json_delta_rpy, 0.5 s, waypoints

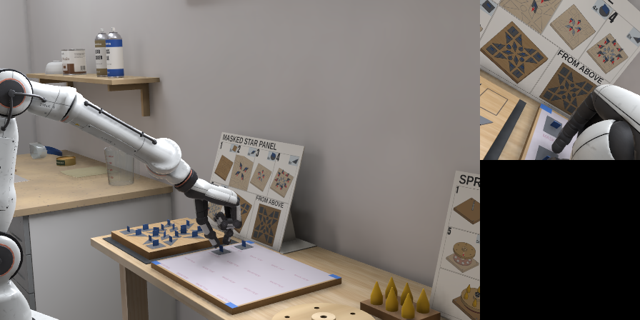R 618 -195 48, 10 -4 -99, 89 -44 11, 0, tips 22 52 176, 23 82 178, 9 62 105, -14 57 94, -30 55 84. Base. Camera -714 -1311 563, 78 61 -17, 61 -79 -3

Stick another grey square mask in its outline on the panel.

{"arm": {"position": {"x": 0.8, "y": 0.5, "z": -9.9}, "rotation": {"roll": 0.0, "pitch": -0.4, "yaw": 0.3}, "thumb": {"thumb_x": -0.5, "thumb_y": 6.1, "thumb_z": 0.1}, "index": {"index_x": 0.6, "index_y": -7.4, "index_z": 0.1}, "middle": {"middle_x": -0.1, "middle_y": 0.1, "middle_z": -0.1}, "ring": {"ring_x": -0.1, "ring_y": 0.1, "ring_z": 0.1}, "little": {"little_x": 0.4, "little_y": -0.1, "little_z": -0.1}}}
